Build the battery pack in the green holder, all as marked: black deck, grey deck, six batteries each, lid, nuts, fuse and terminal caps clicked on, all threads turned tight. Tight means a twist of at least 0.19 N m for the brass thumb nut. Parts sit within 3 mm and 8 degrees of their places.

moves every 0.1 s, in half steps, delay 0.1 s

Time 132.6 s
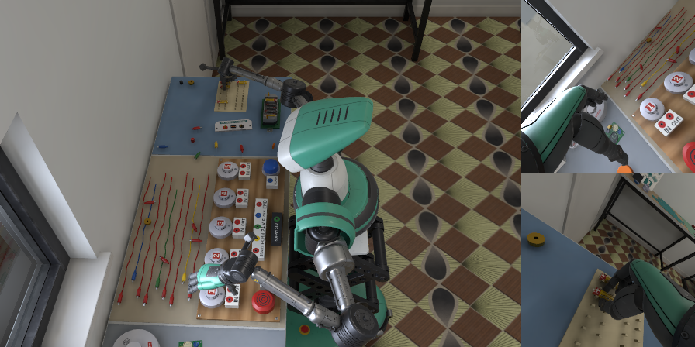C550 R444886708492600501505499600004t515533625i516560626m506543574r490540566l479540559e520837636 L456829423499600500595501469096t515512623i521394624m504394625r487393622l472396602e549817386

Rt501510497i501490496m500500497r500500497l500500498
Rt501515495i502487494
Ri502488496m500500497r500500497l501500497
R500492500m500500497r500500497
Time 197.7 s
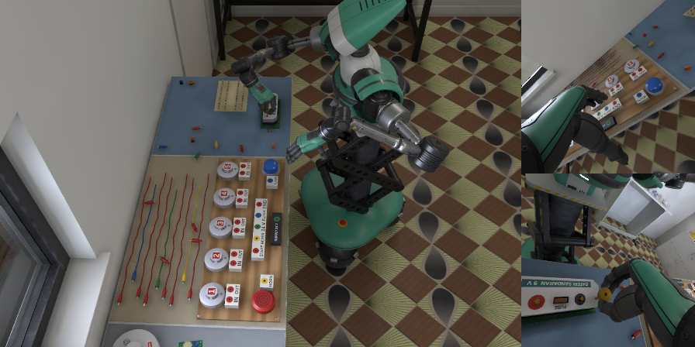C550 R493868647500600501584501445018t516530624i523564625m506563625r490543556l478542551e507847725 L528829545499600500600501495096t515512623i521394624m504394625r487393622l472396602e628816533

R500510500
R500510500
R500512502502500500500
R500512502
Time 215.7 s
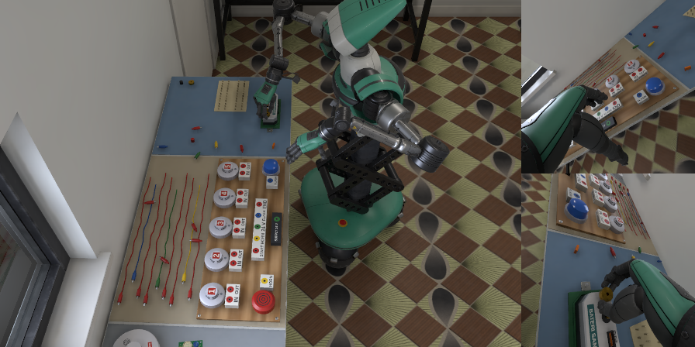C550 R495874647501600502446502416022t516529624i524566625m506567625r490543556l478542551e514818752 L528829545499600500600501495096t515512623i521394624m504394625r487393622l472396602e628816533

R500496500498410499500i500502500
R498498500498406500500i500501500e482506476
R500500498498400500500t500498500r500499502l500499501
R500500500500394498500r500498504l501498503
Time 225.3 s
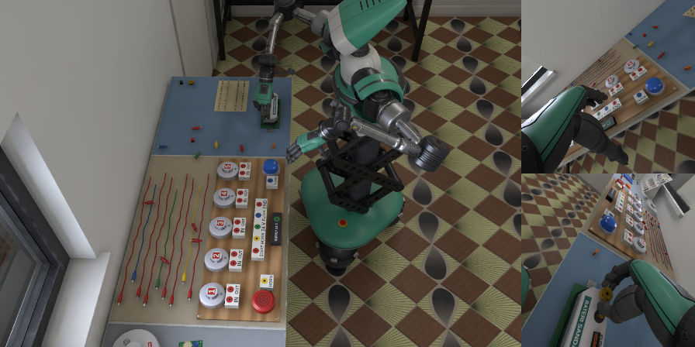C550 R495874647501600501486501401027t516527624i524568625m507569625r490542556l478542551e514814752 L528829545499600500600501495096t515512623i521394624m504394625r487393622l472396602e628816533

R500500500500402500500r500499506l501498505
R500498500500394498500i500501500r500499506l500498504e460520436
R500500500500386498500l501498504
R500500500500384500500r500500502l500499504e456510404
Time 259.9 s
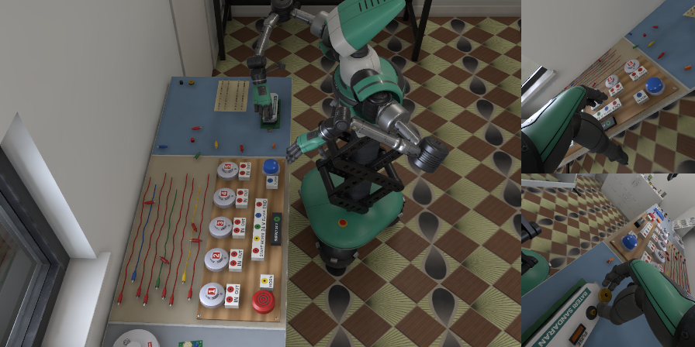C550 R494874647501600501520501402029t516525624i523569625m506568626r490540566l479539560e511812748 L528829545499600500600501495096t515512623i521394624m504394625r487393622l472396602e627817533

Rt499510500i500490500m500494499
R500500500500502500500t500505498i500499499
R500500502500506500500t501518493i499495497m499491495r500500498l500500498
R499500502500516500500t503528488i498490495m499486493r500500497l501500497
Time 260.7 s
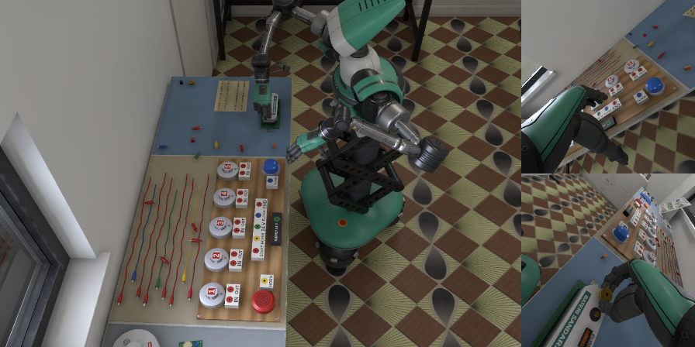C550 R494874647501600501499501400018t514531624i524563625m506564625r491540562l479540556e513810750 L528829545499600500600501495096t515512623i521394624m504394625r487393622l472396602e627817533

Rt505526490i498488496m499484493r499500497l500500498
Rt506529488i498487495m499482492l500500498
R498498500t507531487i498486495m499481492r500501497l500501498
R498498500500502500500r500501498l500501498
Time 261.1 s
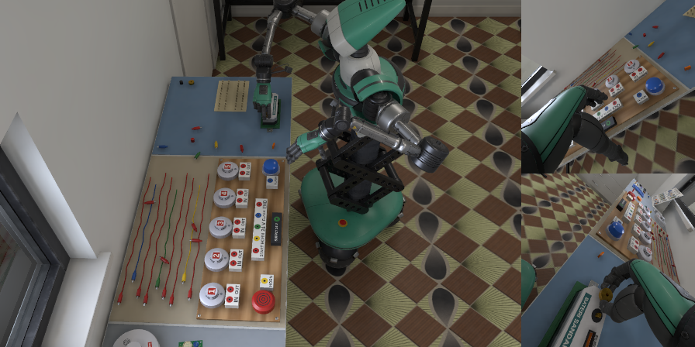C550 R494874647501600501493501400017t513531624i524562625m506564625r490540559l479540553e514810751 L528829545499600500600501495096t515512623i521394624m504394625r487393622l472396602e627817533

R498498500500518500500
R498498500500536500500r500501499l500501499
R498498500500546502500
R500500500500548502500t508531487r500501499l500501499
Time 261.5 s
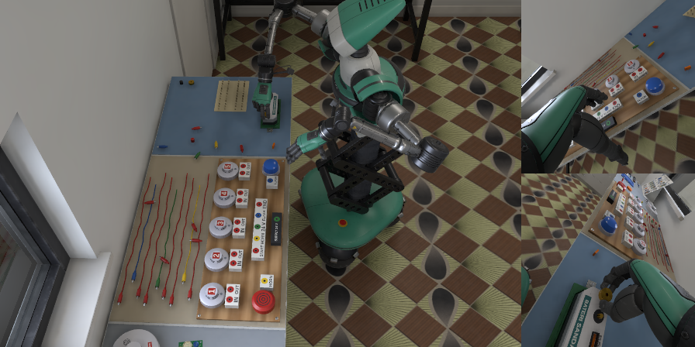C550 R494874647501600501476501403016t513531624i525562625m506563626r490541557l478541552e514808751 L528829545499600500600501495096t515512623i521394624m504394625r487393622l472396602e627817533

R500500500500548500500
R498498500500544500500
R498498500500528500500t509531486r499501499
hold
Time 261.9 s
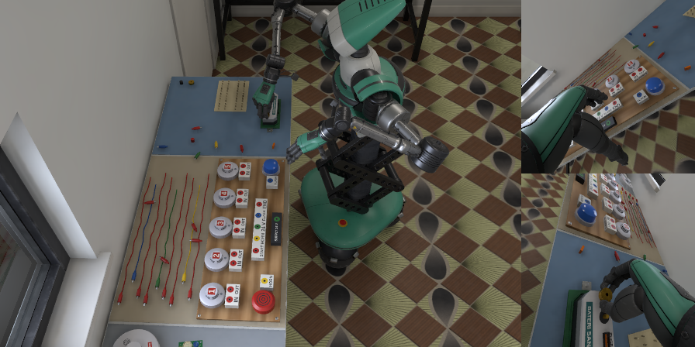C550 R494874647500600501447501415016t512532624i525562625m506563626r490542556l478542551e514807751 L528829545499600500600501495096t515512623i521394624m504394625r487393622l472396602e627817533

hold
Rt511531486i496486494r500501500
R500500502500504500500
R500500502500520500500
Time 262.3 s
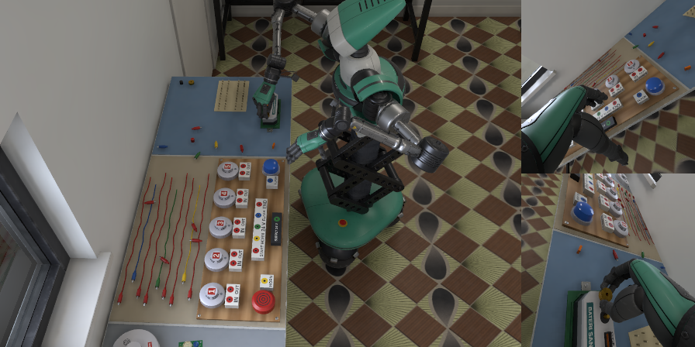C550 R494874647501600501446501416016t513532624i524562625m506563626r490543556l478542551e514807751 L528829545499600500600501495096t515512623i521394624m504394625r487393622l472396602e627817533

R499500502500536500500
R499500502500528500500
R499500502500512500500
hold
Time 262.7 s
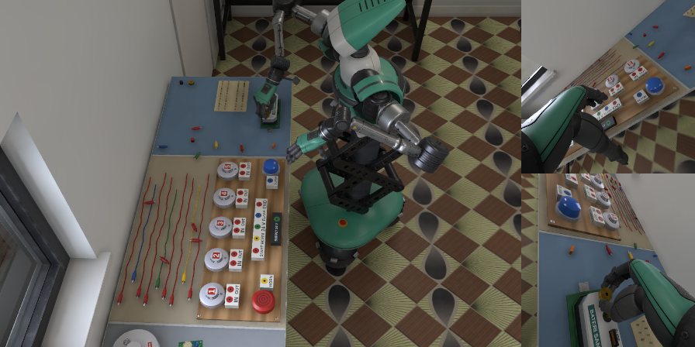C550 R494874647500600500432500426016t514532624i524563625m506563626r490543556l478542551e513807749 L528829545499600500600501495096t515512623i521394624m504394625r487393622l472396602e627817533

hold
Rt505516495i498492498m500490496
Rt499500500i500499500m500499500
Rt500499500i500501500m500501500
R500500502t501499500i500502500m500501500
Rt501499500i500502500m500502500
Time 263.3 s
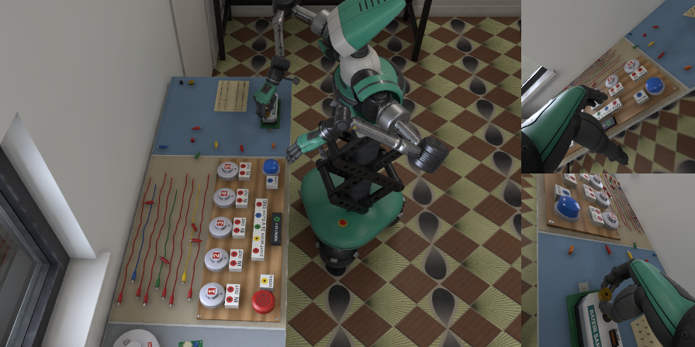C550 R494874647500600500432500427020t513529624i524564625m506564626r490543556l478542551e513807749 L528829545499600500600501495096t515512623i521394624m504394625r487393622l472396602e627817533

Rt500498500i500502500m500503500
Rt501495500i499505500m500505499r500498504l501498502
Rt501496500i499505500m500504499r500499503l500499503
Ri500503500m500502499r500498507l501498506
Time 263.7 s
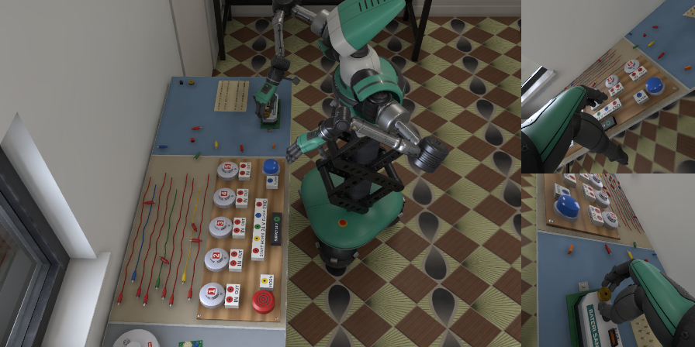C550 R494874648500600500432501427028t514526624i524569625m506568626r490542558l478541552e513807749 L528829545499600500600501495096t515512623i521394624m504394625r487393622l472396602e627817533

Ri500499500l500500504
R500498500r500500504l500500502
R500496500r500500502l500500502
Rr500500502
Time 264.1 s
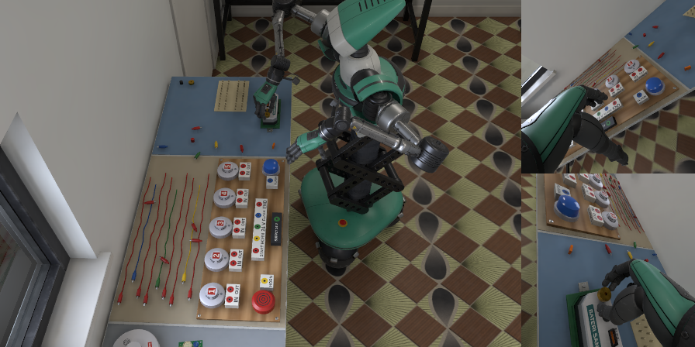C550 R494874647500600500432501427030t515525624i524569625m506569625r490541563l478540556e513807749 L528829545499600500600501495096t515512623i521394624m504394625r487393622l472396602e627817533

hold
Rr500500502l500500501
Rr500499501
Rl501500501
R497482503t500498500i500502500m500502500e505488503
R491454506500502500500e510476508
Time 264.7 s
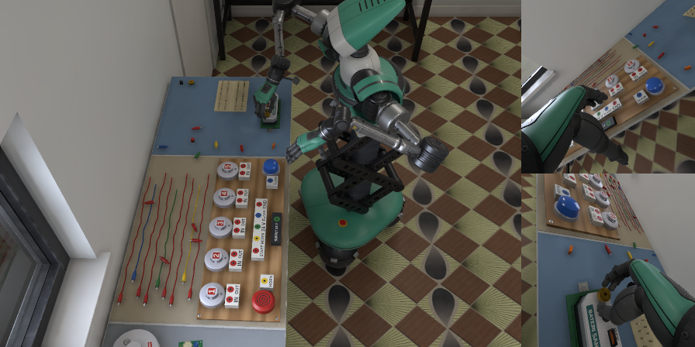C550 R494874648501600500432501427030t515525624i524569625m506569625r490540566l479540559e513807749 L528829545499600500600501495096t515512623i521394624m504394625r487393622l472396602e627817533

R467444526500506500500l500499501e522480522 Le502494501
R435460553500512500500e532498540
R411484575500516500500e535512543
R400494582500518500500
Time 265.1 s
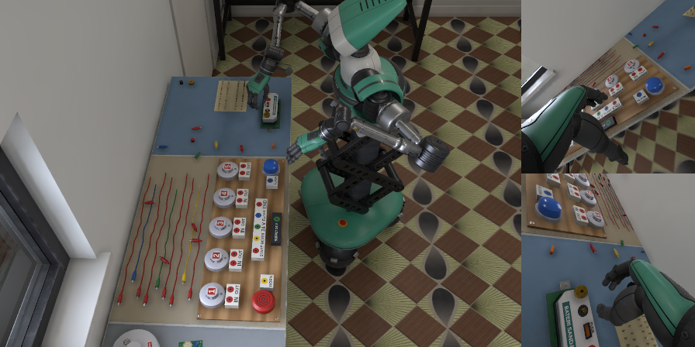C550 R484865655500600500428501431033t515523624i524571625m506571625r490540566l479539560e517804754 L528829545499600500600501495096t515512623i521394624m504394625r487393622l472396602e628816534

R398498582500518500500
R400500582502518500500
R402500581502518500500
R402500581500518500500e503506505
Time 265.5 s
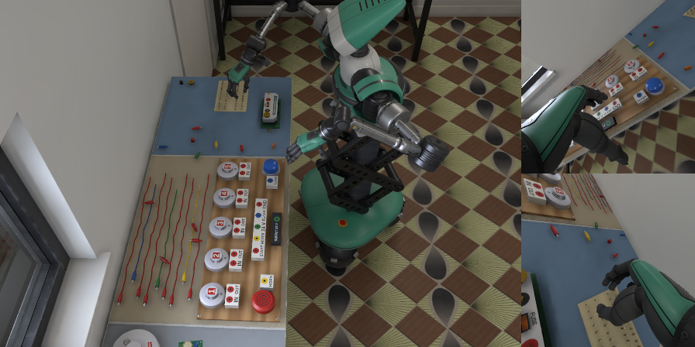C550 R463865672501600501419502441033t515523624i524571625m506571625r490540566l479539560e523808760 L528829545499600500600501495096t515512623i521394624m504394625r487393622l472396602e628816534

R400498582500518502500
R400498580500518502500
R400500580500518502500
R400500580500518502500e479498480
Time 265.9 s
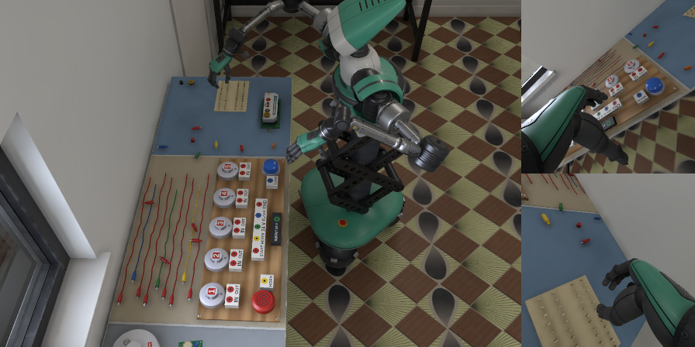C550 R442865688502600500412502452033t515523624i524571625m506571625r490540566l479539560e523809761 L528829545499600500600501495096t515512623i521394624m504394625r487393622l472396602e628816534

R402502581500518502500e475494475
R402506579500518500500
R405524576500518500500
R410548571500516502500
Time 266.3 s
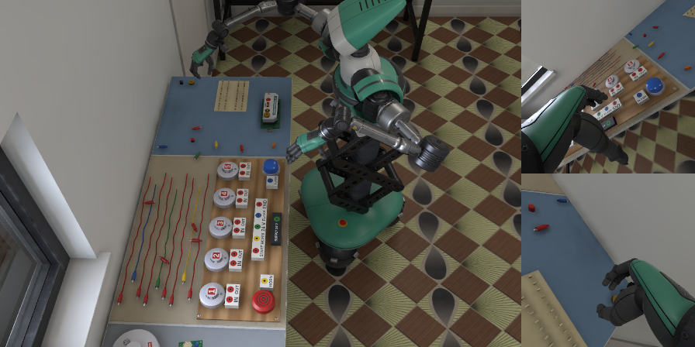C550 R421866705502600500407502463033t515523624i524571625m506571625r490540566l479539560e518809756 L528828545499600499600501495096t515512623i521394624m504394625r487393622l472396602e628816534

R424562562500514502500
R439558548502512501500
R462540530502508501500
R484518512
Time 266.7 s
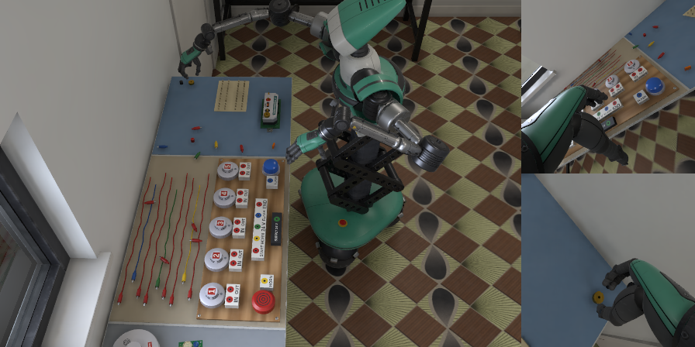C550 R406877717502600500404502472034t515523624i524571625m506571625r490540566l479539560e510816746 L528829545499600499600501495096t515512623i521394624m504394625r487393622l472396602e628816534

R496504501
hold
hold
R502520500
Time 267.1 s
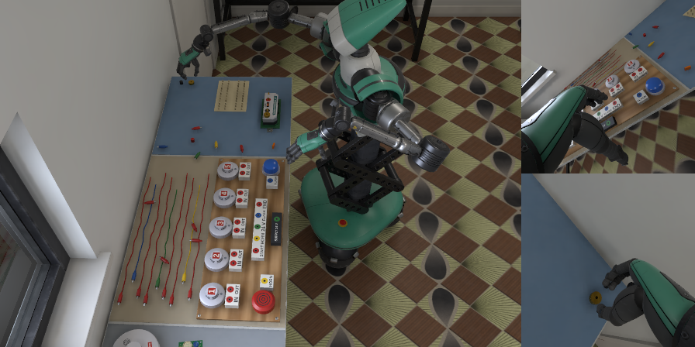C550 R405878718502600501404502473034t515523624i524571625m506571625r490540566l479539560e509817744 L528829545499600500600501495096t515512623i521394624m504394625r487393622l472396602e628816534

R502536500
R502542500
R500534500
R500520500500500502500
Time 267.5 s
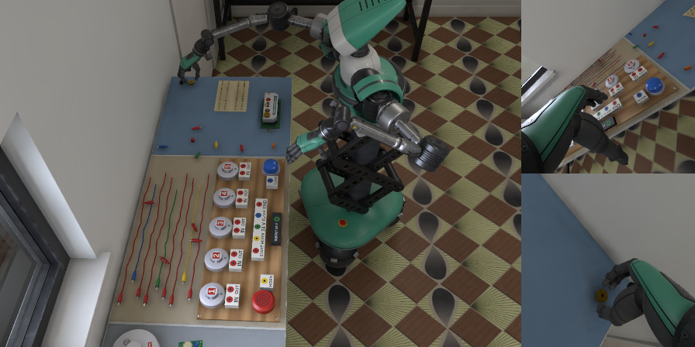C550 R405885718502600501404502473034t515523624i524571625m506571625r490540566l479539560e508820744 L528829545499600500600501495096t515512623i521394624m504394625r487393622l472396602e628816534

R500506500
hold
hold
Rt500502500i500498500m500498500
Rt500508500i500492500m500492500
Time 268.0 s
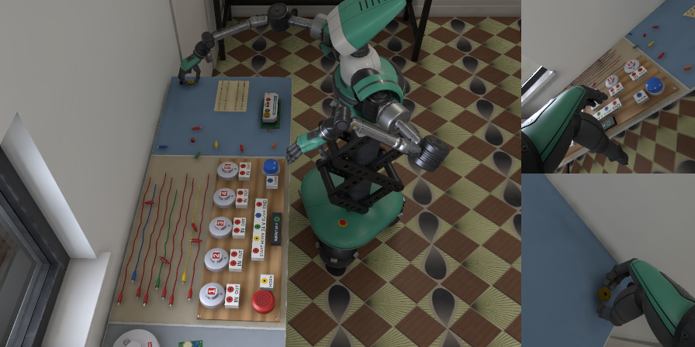C550 R405887718501600501404501473033t515523624i524571625m506571625r490540566l479539560e508821744 L528829545499600500600501495096t515512623i521394624m504394625r487393622l472396602e628816534

Rt500511500i500489500m500489500
Rt500511500i500489500m500488500
Rt501501499i500500499m500500499
Rt502508497i499498498m500500498r500501498l500501498
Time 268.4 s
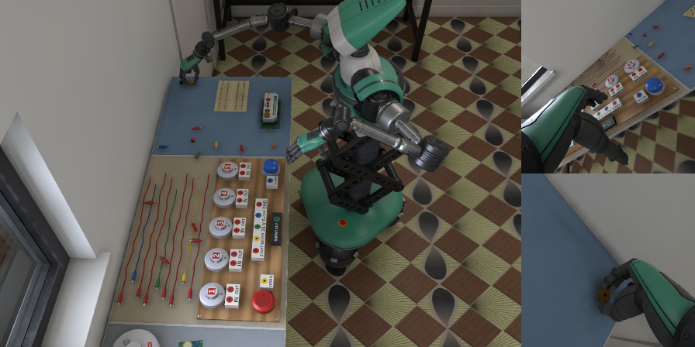C550 R405887718501600501404501473019t514528625i524563626m506562626r490540566l479539560e508821744 L528829545499600500600501495096t515512623i521394624m504394625r487393622l472396602e628816534

R500500500t503515495i498496498m500497497r500500497l501500497
Rt502515495i499493498m500495498l501501497
Rt501514496i499491498m500493498r500500497l501501497
R500496500i499490497r500500497
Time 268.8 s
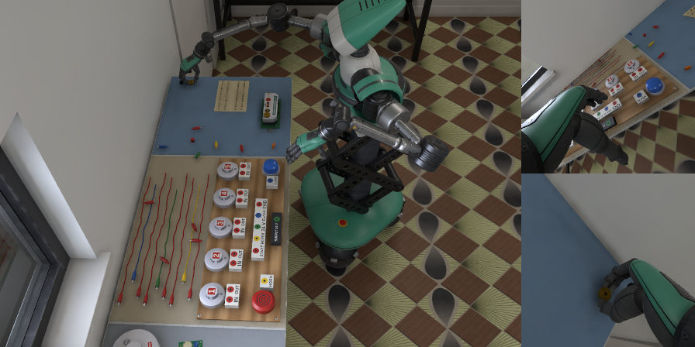C550 R405887718501600501404501473018t515531623i524565625m506564625r490540563l479540557e508821744 L528829545499600500600501495096t515512623i521394624m504394625r487393622l472396602e628816534

R500494500m500492497l500500498
R500484500m500493497r500500497l500500498
R500474500l500500498e500482502
R500458500
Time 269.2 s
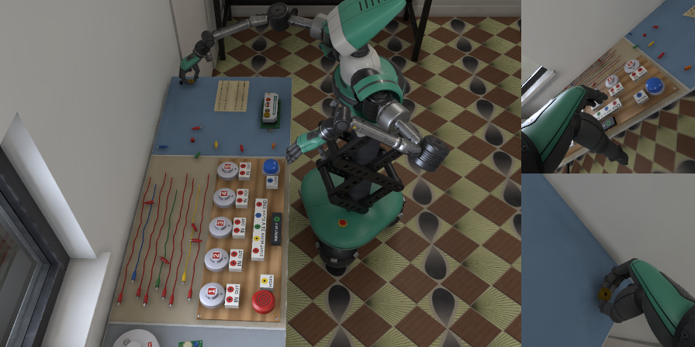C550 R405885718501600501404501473018t515531624i524564625m506563625r490540560l479540554e508821744 L528829545499600500600501495096t515512623i521394624m504394625r487393622l472396602e628816534

R500446500t502514496r500501498l500501498
R500428500
R500416498
R500422498r500501499l500501499
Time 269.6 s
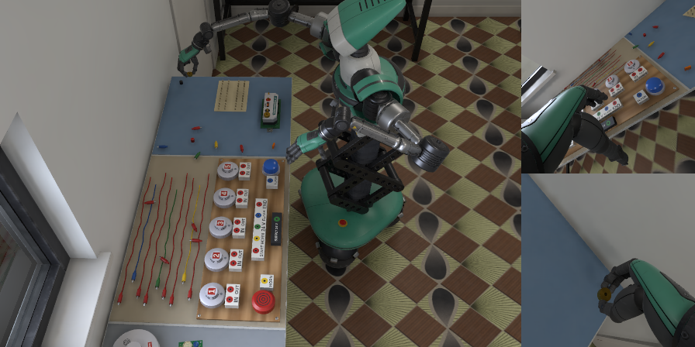C550 R405873718501600501404501473018t515531624i524564625m506563624r490541558l478541552e509816745 L528829545499600500600501495096t515512623i521394624m504394625r487393622l472396602e628816534

R500442500
R500468500
Rr499501499
hold
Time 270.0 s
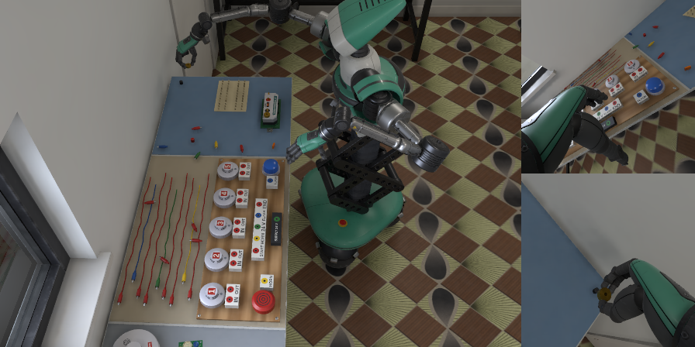C550 R405862718501600501404501473018t515531624i524564625m506563624r490542557l478542551e509811745 L528829545499600500600501495096t515512623i521394624m504394625r487393622l472396602e628816534

hold
R502500500 B496500500
B483500500
B467501500
B457501500
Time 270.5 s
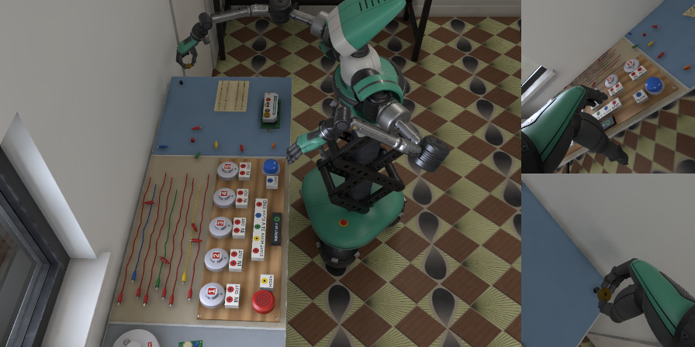C550 R406864718501600501404502473018t515531624i524564625m506563624r490542556l478542551e512811745 L529829545500600500600500495096t515512623i521394624m504394625r487393622l472396602e630816534

B457501500
B466500500
B483500500
hold
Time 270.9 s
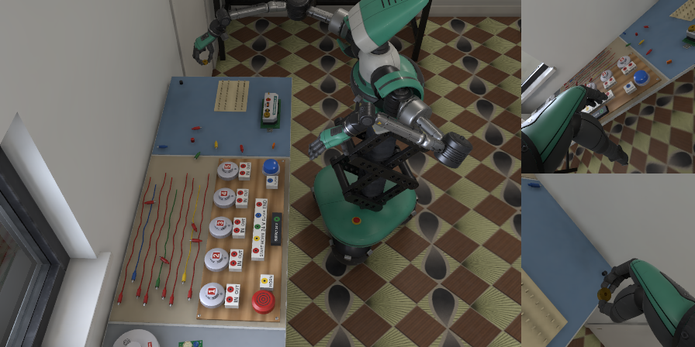C550 R426861722500600501404500473018t515531624i524564625m506563624r490542556l478542551e529811749 L549828549498600499600502495096t515512623i521394624m504394625r487393622l472396602e647816537

hold
hold
hold
hold
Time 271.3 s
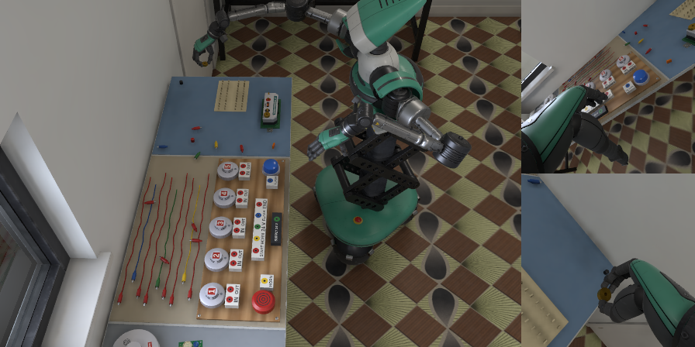C550 R424864721501600501404502473018t515531624i524564625m506563624r490542556l478542551e529812749 L546829549500600500600500495096t515512623i521394624m504394625r487393622l472396602e647816537

hold
hold
hold
hold
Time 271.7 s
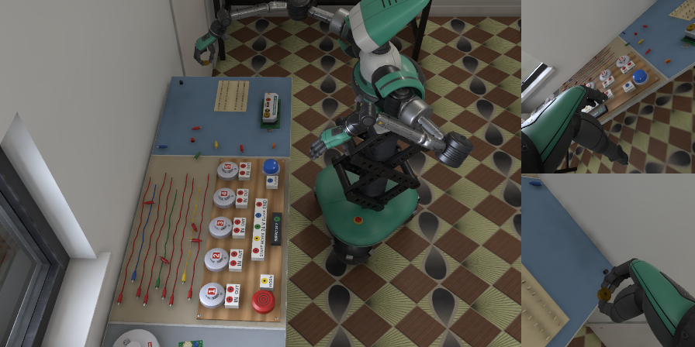C550 R425862722501600501404501473018t515531624i524564625m506563624r490542556l478542551e529811749 L548829549499600500600501495096t515512623i521394624m504394625r487393622l472396602e648816537

hold
R518498491500482500500
R536498479500462500500
R551500471500446500500
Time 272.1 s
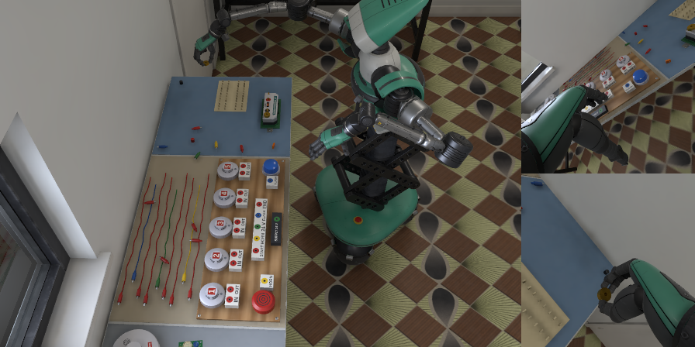C550 R426862721501600501405501469018t515531624i524564625m506563624r490542556l478542551e530812750 L548829549499600500600501495096t515512623i521394624m504394625r487393622l472396602e648816537

R559498465500436500500
R567500463500428498500
R569500461500426498500e512508514
R569500461500428498500
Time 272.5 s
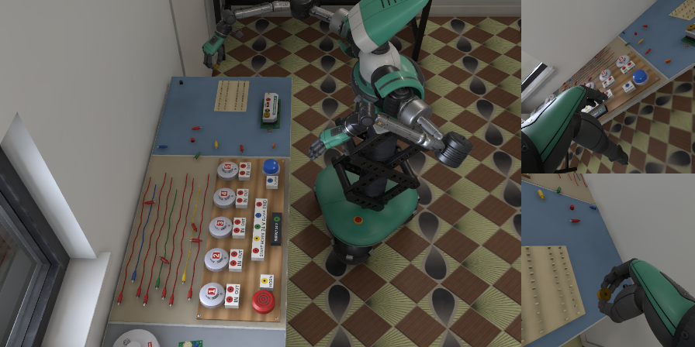C550 R438862714500600501427501431018t515531624i524564625m506563624r490542556l478542551e534815756 L548829549499600500600501495096t515512623i521394624m504394625r487393622l472396602e648816537

R567498461498428499500
R567500461500426498500
R567500463500426498500
R569500461499428496500e488500486
